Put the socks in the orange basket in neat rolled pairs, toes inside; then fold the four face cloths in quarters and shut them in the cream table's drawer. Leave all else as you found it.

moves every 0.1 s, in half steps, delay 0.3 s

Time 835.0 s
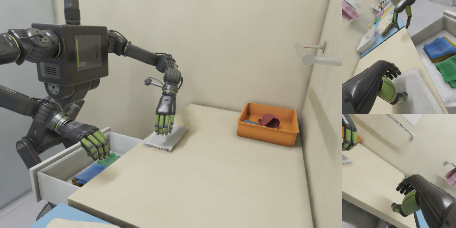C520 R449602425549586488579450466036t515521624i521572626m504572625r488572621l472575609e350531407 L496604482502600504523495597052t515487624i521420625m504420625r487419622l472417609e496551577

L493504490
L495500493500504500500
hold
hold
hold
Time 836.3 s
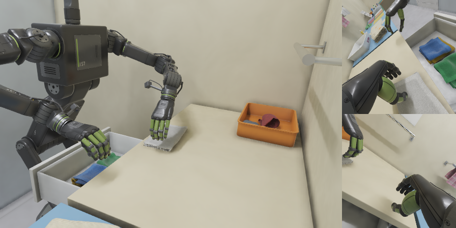C520 R449602425549586488580450466036t515521624i521572626m504572625r488572621l472575609e351531407 L494606477502600506533494594052t515487624i521420625m504420625r487419622l472417609e495551571

L498524494
L498534494
L498536496
L497536499
L498530501
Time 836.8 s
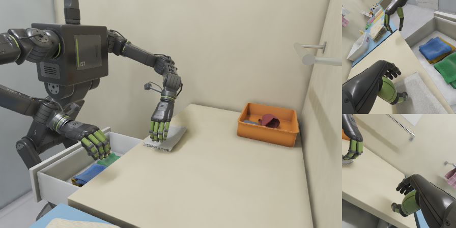C520 R449602425549586488579450466036t515521624i521572626m504572625r488572621l472575609e350531407 L494609476502600506533494594052t515487624i521420625m504420625r487419622l472417609e494553569

L499516503
hold
hold
L501500508t501494500i500505500m500505500r500505500l500504500
L503500512502500499500
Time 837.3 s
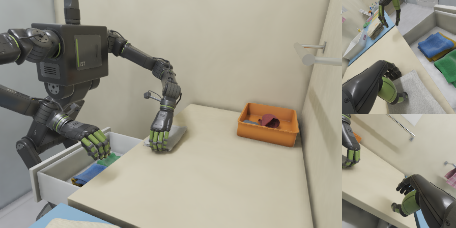C520 R449602425549586488579450466036t515521624i521572626m504572625r488572621l472575609e350531407 L494617476502600506533494594052t514487624i521420625m504420625r487419622l472417609e492556568

L503500512i500505500m500505500r500506500l500504500
L502500510502500499500t500496500i500505500m500505500r500506499l500504500
L500500511504500498500t500496500m500505500r500506499l500504500
L502500510t500497500i500504500m500505500r500506500l500504500
L502500510502500499500t500497500i500504500m500505500l500505500
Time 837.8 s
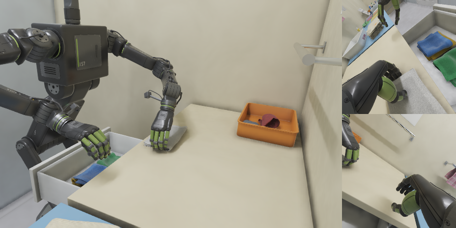C520 R449602425549586488579450466036t515521624i521572626m504572625r488572621l472575609e350531407 L494617477503600507533492594040t515481624i521426625m504426625r487427622l472422609e493556569

L502500510504500498500t500497500i500504500m500505500r500505500l500505500
L502500510504500498500t500497500i500504500m500505500r500505500l501505500
L501500508504500498500t500497500i500504500m500505500r500505500l501505500
L501500508506500499500t500497500i500504500m500505500r500505500l500505500
L501500508508500499500t500497500i500504500m500505500r500505500l500505500
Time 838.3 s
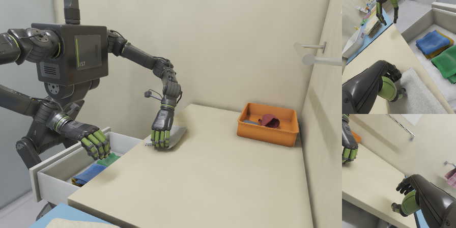C520 R449602425549586488579450466036t515521624i521572626m504572625r488572621l472575609e350531407 L495617479504599510533489594027t515475624i521432625m504434625r487435622l472430609e493555569

L501500508507500497500t500497500i500504500m500505500r500505500l500505500
L501500508507500497500t500497500i500504500m500505500r500505500l500506500
Lt500496500i500504500m500505500r500506500l500506500
L500500504502500499500t500501500i500505500m500506499r500506500l500506500
Li500505500m500506499r500506500l500506500
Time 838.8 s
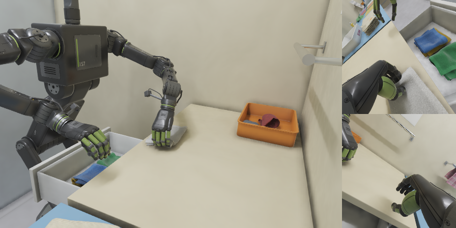C520 R449602425549586488579450466036t515521624i521572626m504572625r488572621l472575609e350531407 L496617481506598517533483593016t515471624i521438625m504442626r487443622l472438609e493554568

Li500505500m500506499r501506500l500506500
Li500505500m500506500l500506500
Li500506500m500506500l500505500
Li500506499m500506499
L499500503i500507499
